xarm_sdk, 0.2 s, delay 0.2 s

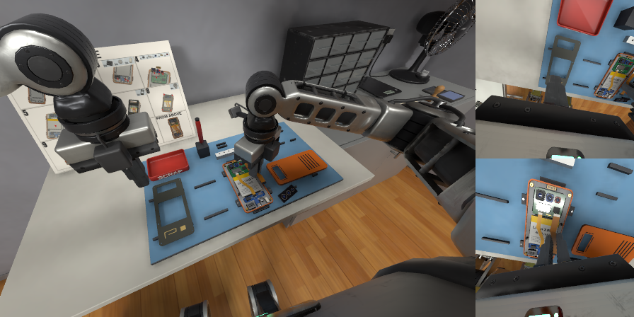R 376 -136 55, 1 -1 -100, 58 -81 1, 9. L 348 107 140, 0 0 -100, 16 -99 0, 0. Base. Head -15 47. Camera 117 -20 406, 65 -17 -74, -26 -97 0
right.set_servo_cartesian([375.7, -136.0, 54.7, 179.5, 0.0, 35.7])
right.set_gripper_position(68)
left.set_servo_cartesian([347.6, 106.9, 139.7, 180.0, -0.1, 9.5])
left.set_gripper_position(0)
base.move(0.0, 0.0, 0.0)
head.move(-14.9, 47.5)

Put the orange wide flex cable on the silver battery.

right.set_servo_cartesian([364.0, -124.4, 47.8, 179.8, 0.1, 35.7])
right.set_gripper_position(48)
left.set_servo_cartesian([347.7, 106.7, 139.7, 180.0, -0.1, 9.4])
left.set_gripper_position(2)
base.move(-0.1, -0.1, 0.0)
head.move(-15.0, 47.4)
